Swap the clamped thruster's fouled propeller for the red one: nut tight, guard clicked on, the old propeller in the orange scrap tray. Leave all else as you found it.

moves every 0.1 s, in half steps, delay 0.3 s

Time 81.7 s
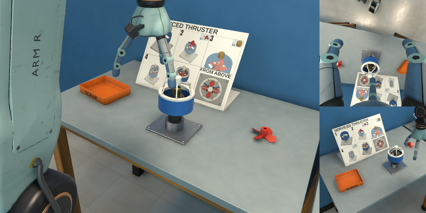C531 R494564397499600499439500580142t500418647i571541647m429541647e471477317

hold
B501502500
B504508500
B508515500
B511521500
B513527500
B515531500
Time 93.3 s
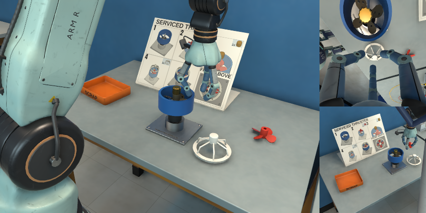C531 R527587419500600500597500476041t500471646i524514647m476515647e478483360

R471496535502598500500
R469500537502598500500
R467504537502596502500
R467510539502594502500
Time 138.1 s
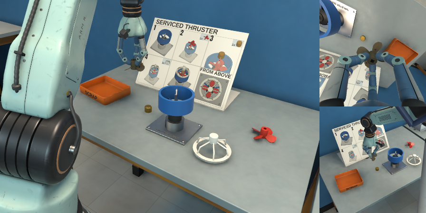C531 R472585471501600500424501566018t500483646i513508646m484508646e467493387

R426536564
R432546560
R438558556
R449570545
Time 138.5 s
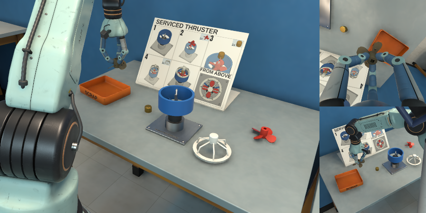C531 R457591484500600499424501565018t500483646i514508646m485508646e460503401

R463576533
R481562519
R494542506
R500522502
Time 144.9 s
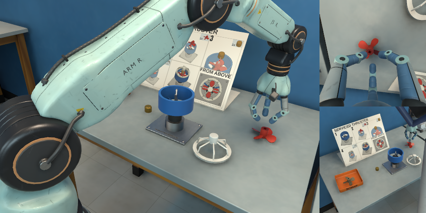C531 R584614425499600500437499577031t500477646i521512647m480512646e517521379

R502502500t500497500i502501500m498501500
R508510500
R512522500
R510534500
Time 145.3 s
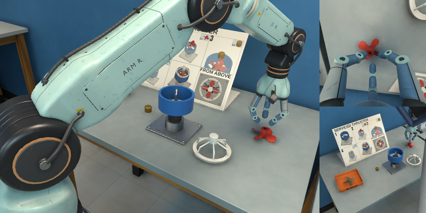C531 R585614425500600500437500577034t500475646i522512647m479512646e517521379

R504542500
R502536500
R500526500
R500512500
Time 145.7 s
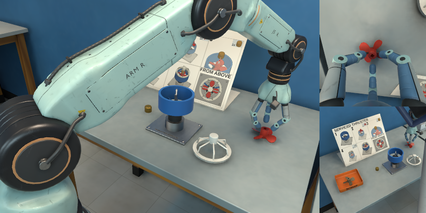C531 R586621425500600500437500577036t500474646i523513647m478513646e519525380

hold
hold
Rt500504500i495497500m504498500
hold
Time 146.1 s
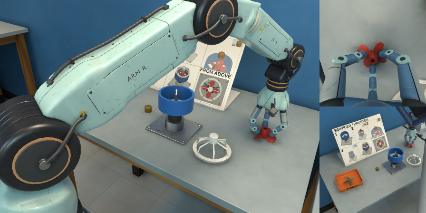C531 R586624425500600500437500577036t500474646i523513647m478513646e520527381

Rt500504500i495497500m504498500
Rt500504500i495497500m504498500
Rt500504500i495497500m504498500
Rt500504500i495497500m504497500
Rt500502500i499500499m502499500
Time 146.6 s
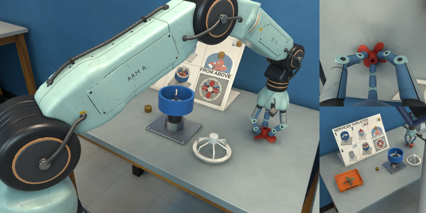C531 R586624425500600500437500577025t500479646i517510647m482510647e520527381

Rt500505497i492495495m507496496
Rt500511494i484491490m515491491
Rt500516492i479488487m520488487
R500498500t500515493i480489488m519489489
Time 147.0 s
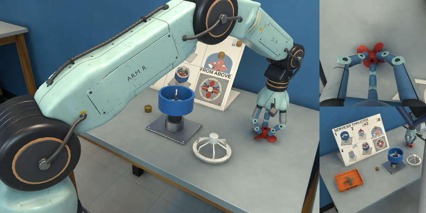C531 R586624425500600500437500577020t500481646i514508646m485509646e520527381

R500484500
R498464500500498500500
R492440502500496500500
R486422502498494500500
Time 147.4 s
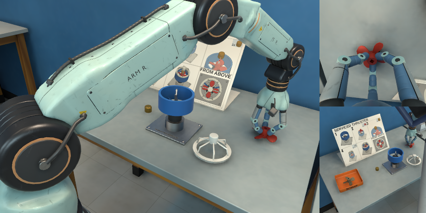C531 R586623425500600500437500577018t500482646i514507646m485509646e519526381

R472412503498492500500
R458410505500490500500
R440418508500488500500
R426428510500488500500
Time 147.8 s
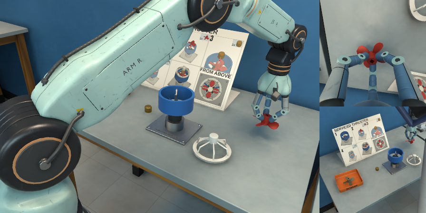C531 R582605425500600500433500574018t500482646i514507646m485509646e514517379

R418442510500488502500
R410454513500488502500
R404466513498488502500
R400474513498488502500
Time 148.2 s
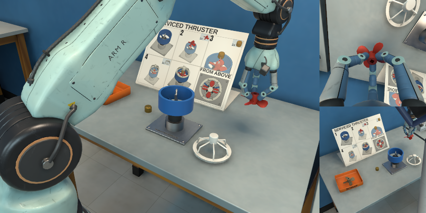C531 R565590427501600500426500567018t500482646i514507646m485509646e502502375

R400482513500488502500
R398486513500488500500
R398492513500488502500
R400496515500488502500
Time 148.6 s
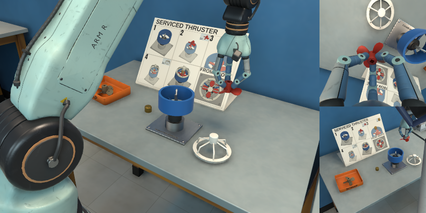C531 R546585430501600500421500561018t500482646i514507646m485509646e489492371

R402500513500490502500
R412502511500494502500
R434504508500496502500
R460506507500496502500
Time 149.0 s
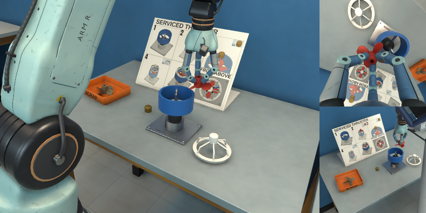C531 R524584433501600500416501554018t500482646i514507646m485509646e479485367

R480506503i481490489m518488489
hold
R500500500
hold
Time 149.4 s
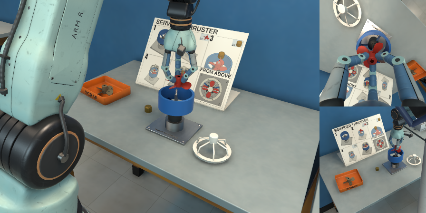C531 R514585434501600500414500552018t500482646i514507646m485509646e476484365

hold
R500504498500504500500
R500506498500506500500
R500508498500504500500
R500510500
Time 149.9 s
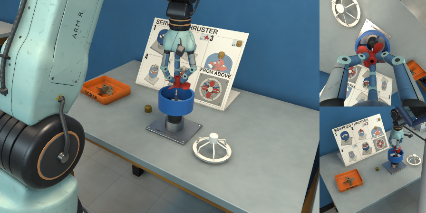C531 R514585434500600500415500553018t500482646i513507646m485509646e476484365

R500510500
R500510500
R500510500
R500510500
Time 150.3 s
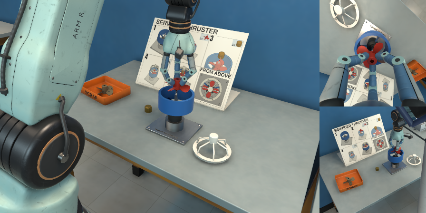C531 R513587434500600500416500554018t500482646i513507646m485509646e476484366

R500510500
R500510500
R500510500
R500510500
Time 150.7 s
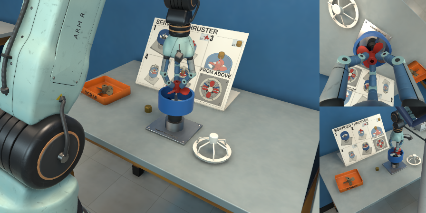C531 R513590434500600500416500554018t500482646i513507646m485509646e477485367

R500510500
R500510500
R500510500
R500510500
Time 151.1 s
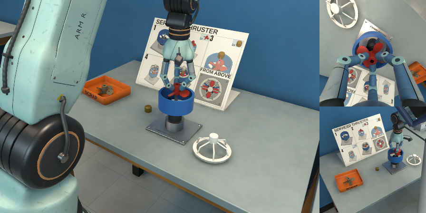C531 R513592434500600500416500554018t500482646i513507646m485509646e477485368

R500510500
R500510500
R500510500
R500510500
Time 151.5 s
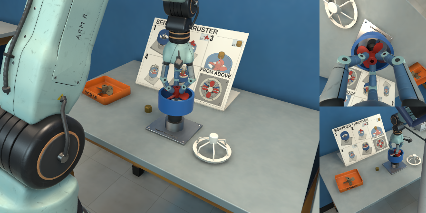C531 R513594434500600500416500554018t500482646i513507646m485509646e478486369

R500510500i482490490
R500510500
R500510500
R500510500
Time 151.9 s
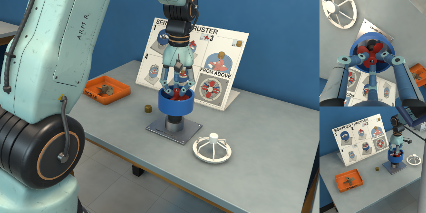C531 R513596434500600500416500554018t500482646i513507646m485509646e478486370

R500512500
R500512500
R500510500
R500500500
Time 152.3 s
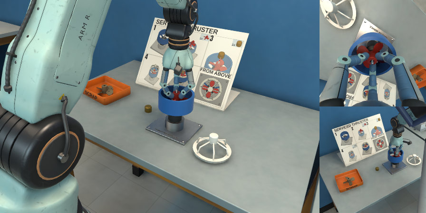C531 R513599434500600500416500554018t500482646i514507646m485509646e479487371

hold
hold
hold
hold
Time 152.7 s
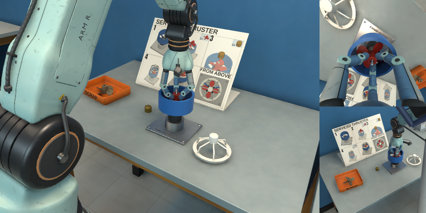C531 R513599434500600500416500554019t500481646i514508647m484509646e479487371

hold
Rt500512495i486492493m514491492
Rt500504499i495497498m505497498
Rt500499500i501500500m499500500
Rt500497500i503502500m497501500
Rt500496500i504502500m496502500
hold
Rt500499500i504503500
Rt500499500
R500496500m499501500
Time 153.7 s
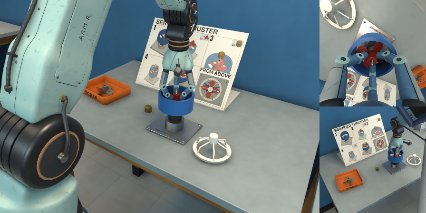C531 R514599434500600500416500554027t500477646i518509647m481511646e479487371

R500484500
R500468500m499501500
R498456500i501500500
R496450504500502500500t500499500
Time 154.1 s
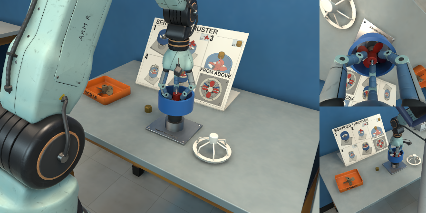C531 R514598434500600500416500554031t500476646i520512647m480511646e478487370

R485462518
R471478533498502500500
R456492553
R444502566500504502500
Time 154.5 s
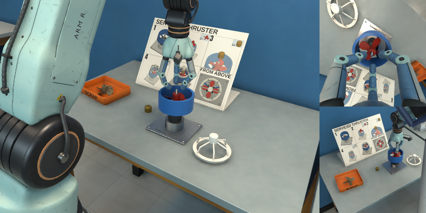C531 R512588435500600500417500555032t500476646i521512647m479512646e476485367

R440512570
R442522570502504500500
R448536562502506500500
R457548549
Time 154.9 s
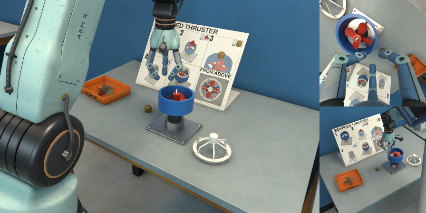C531 R501588449500600499418500557032t500475646i521512647m479512646e475488375

R473562533500504502500
R486574516
R496580506502502500500
R500576500502502500500
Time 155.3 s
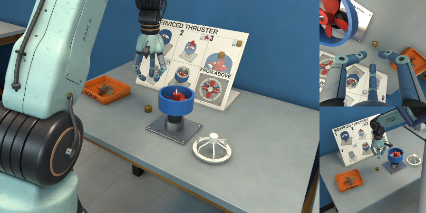C531 R491601460500600499420501560032t500475646i521512647m479512646e474494386

R500558500
R500540500502502500500
R500520498
R500504500
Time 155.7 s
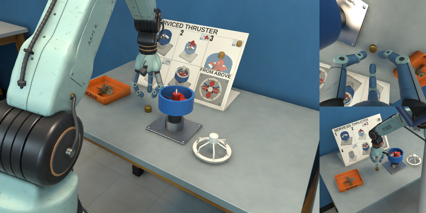C531 R491615460500600499421500561032t500475646i521512647m479512646e476500392

hold
hold
R500514502t500497500i503502500m497502500
R500530502
R500538502
